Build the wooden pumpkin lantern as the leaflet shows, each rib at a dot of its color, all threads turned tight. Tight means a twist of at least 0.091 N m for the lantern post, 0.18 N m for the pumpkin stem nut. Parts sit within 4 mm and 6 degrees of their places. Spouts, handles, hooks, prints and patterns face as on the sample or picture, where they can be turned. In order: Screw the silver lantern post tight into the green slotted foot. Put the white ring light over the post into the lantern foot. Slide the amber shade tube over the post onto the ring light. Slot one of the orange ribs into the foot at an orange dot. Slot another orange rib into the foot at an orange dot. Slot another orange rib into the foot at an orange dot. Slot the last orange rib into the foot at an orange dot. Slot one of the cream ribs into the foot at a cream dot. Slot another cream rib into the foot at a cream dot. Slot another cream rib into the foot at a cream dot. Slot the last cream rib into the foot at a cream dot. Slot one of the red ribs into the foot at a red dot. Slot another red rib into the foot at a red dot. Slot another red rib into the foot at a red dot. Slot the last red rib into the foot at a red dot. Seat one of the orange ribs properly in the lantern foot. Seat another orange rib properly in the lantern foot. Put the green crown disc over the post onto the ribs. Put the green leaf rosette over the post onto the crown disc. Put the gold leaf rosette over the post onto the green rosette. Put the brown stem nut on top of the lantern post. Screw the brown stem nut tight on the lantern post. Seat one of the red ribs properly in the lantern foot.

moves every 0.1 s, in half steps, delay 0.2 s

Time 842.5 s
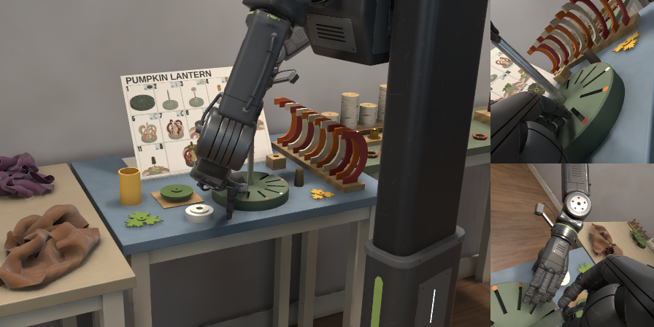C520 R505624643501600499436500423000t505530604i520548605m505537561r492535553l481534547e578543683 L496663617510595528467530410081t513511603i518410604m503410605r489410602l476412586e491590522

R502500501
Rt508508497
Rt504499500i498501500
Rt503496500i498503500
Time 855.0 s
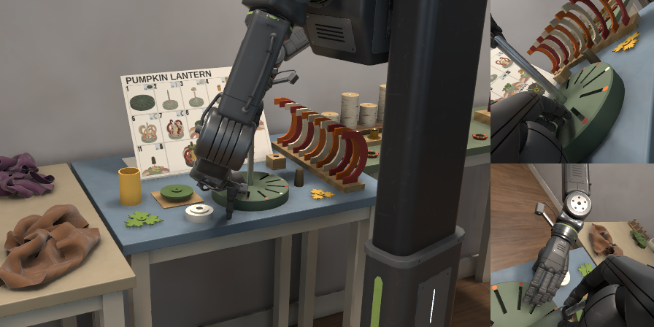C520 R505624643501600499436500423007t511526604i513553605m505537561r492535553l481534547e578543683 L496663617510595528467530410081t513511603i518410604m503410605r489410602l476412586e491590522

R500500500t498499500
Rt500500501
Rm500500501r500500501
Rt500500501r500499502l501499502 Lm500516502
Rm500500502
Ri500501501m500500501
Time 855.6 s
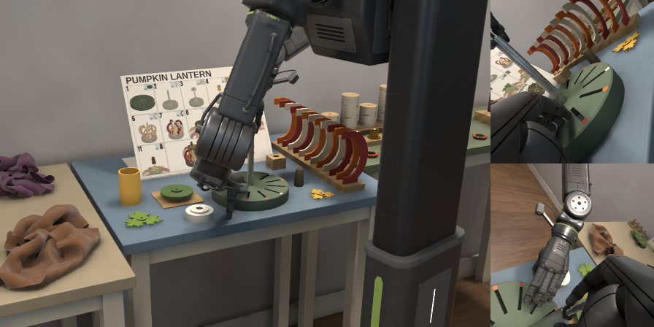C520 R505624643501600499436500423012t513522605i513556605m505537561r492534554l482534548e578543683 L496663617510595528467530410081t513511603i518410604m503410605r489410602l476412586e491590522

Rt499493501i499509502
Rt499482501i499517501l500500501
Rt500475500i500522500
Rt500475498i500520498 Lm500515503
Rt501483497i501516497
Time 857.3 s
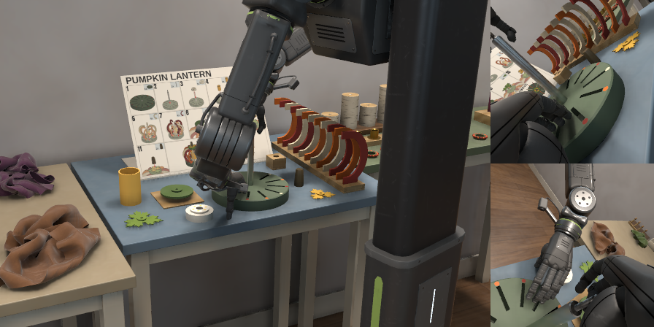C520 R505628643501600499436500423032t513509593i513569593m505537562r492534555l482533550e578546682 L496663617510595528467530410081t513511603i518410604m503410605r489410602l476412586e491590522

Rt500504500i500495500
Rt500501500i500497500
hold
Rt500501500
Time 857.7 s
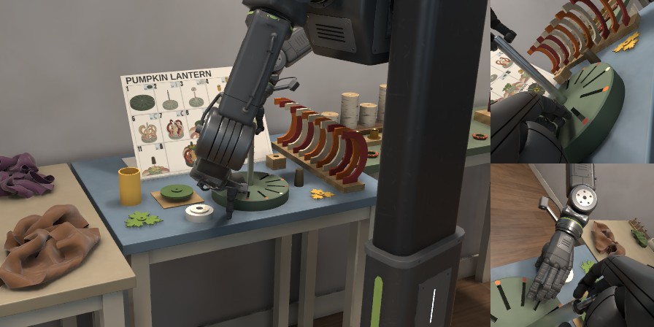C520 R505629643500600499436500423018t514518591i514560592m505537562r492534555l482533550e578546682 L496663617510595528467530410081t513511603i518410604m503410605r489410602l476412586e491590522

Rt500500499i500498499
R500498500502500501500t500504499i501495498m500500498r500500499l500500499
Rt501507498i502491497m500500497r500500497l500500498
R502498501501500502500t501514496i502486494
Rt503520491i504481490m500500497l500500498
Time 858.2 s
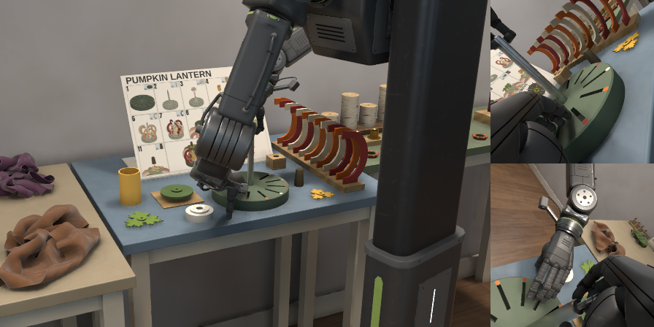C520 R505629643500600500436500423016t514519590i514557591m505537562r492534555l482533550e578546682 L496663617510595528467530410081t513511603i518410604m503411605r489410602l476412586e491590522

Rt502519491i504482489m500500497r500500498l501500498
Rt503520490i505480487r500500498
Rt503520489i505479486m500500497r500500498l501500498
Rt503520488i505478485r500500498l500500498
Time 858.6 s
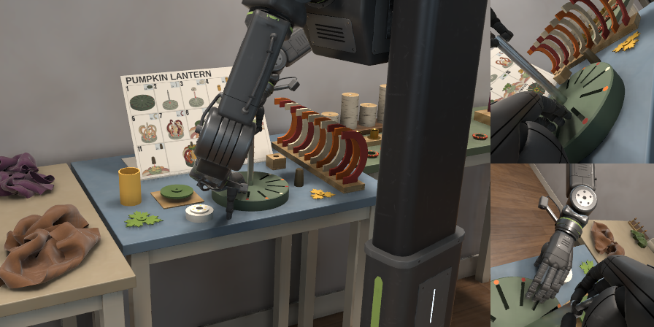C520 R505628643499600500436500423005t514527589i515552590m505537559r492534552l482533547e578546682 L496663617510595528467530410081t513511603i518410604m503410605r489410602l476412586e491590522

Rm500500497r500500498
Rr500500498l500500498
hold
Rt503520487i505478484m500500498r500501499l500501499
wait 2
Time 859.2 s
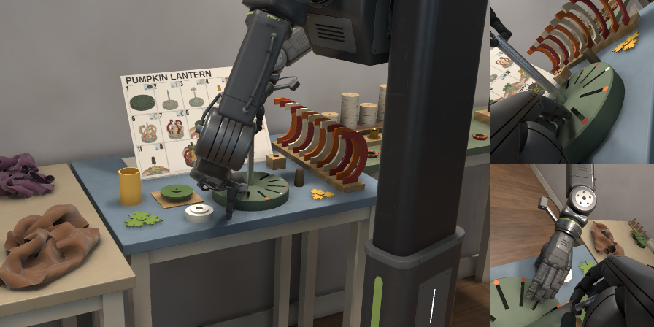C520 R505628643499600500436500423004t515528590i515552591m505537555r492534548l482534544e578546682 L496663617510595528467530410081t513511603i518410604m503410605r489410602l476412586e491590522

R502504501500508500500
R502506501500514500500m500501498r499501499l500501499 Lm500516503
R502508501500520500500
R501510502500522500500
R501510502500524500500
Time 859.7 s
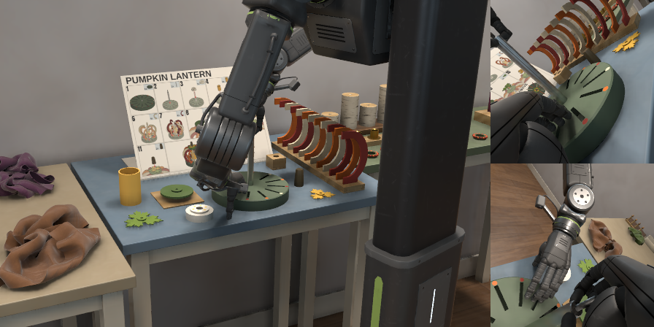C520 R505628643500600500434500425004t514528590i515552591m505537554r492534548l482535544e578545682 L496663617510595528467530410081t513511603i518410604m503410605r489410602l476412586e491590522

R503510503500524500500
R503510503502524499500
R503510503501524498500
R503510503500524500500
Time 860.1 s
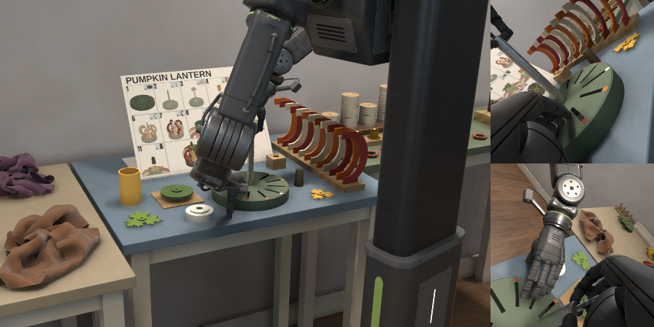C520 R505628643500600500424500435005t513527589i516552591m505538553r491535547l482535543e578543683 L496663617510595528467530410081t513511603i518410604m503410605r489410602l476412586e491590522

R503508503500524500500e508506500
R503508503500524500500 Lm500517502
R503508503500524500500
R503508503500524500500
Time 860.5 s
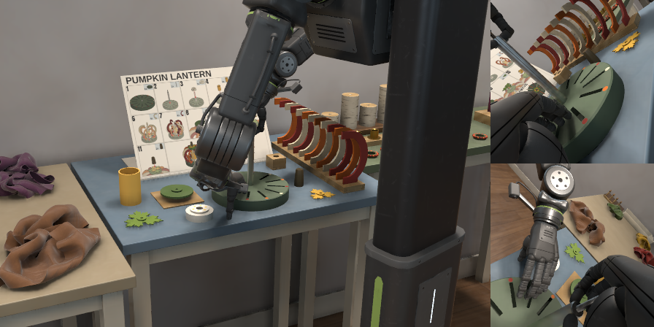C520 R505628643500600500417500444005t512527589i516552590m505538553r491535547l482535543e578542683 L496663617510595528467530410081t513511603i518410604m503410605r489410602l476412586e491590522

R503508503502524501500 Lm500517502
R503508503502524501500
R503508505502524501500 Lm500517502
R503508503502524501500
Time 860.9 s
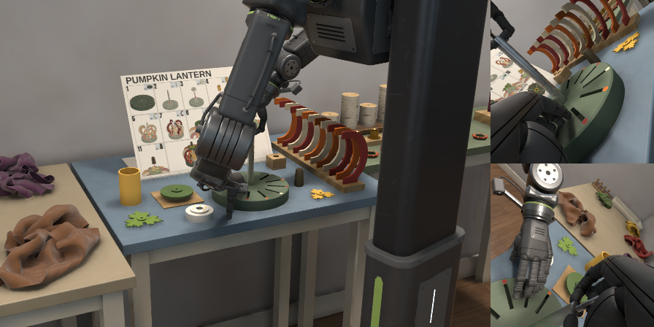C520 R505628643500600500411500455005t512527589i516552590m505538553r491535547l482535543e582546683 L496663617510595528467530410081t513511603i518410604m503410605r489410602l476412586e491590522

R503508505502524501500
R503508505502522501500
R503508503502516501500
R503508503502512499500
